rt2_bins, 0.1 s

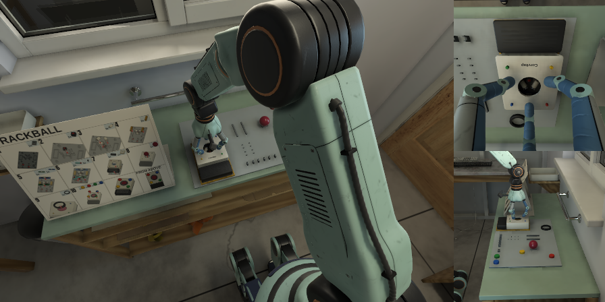R 473 125 77, 0 0 -100, 51 86 -1, 56, tips 0 -36 146, 31 18 146, -31 18 147. Base. Head -17 57. Camera 46 189 698, 52 -16 -84, -30 -95 0

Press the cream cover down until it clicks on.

0 130 128 126 128 128 128 155 128 128 128 128 128 128 128 128 128 128 128 128 128 128
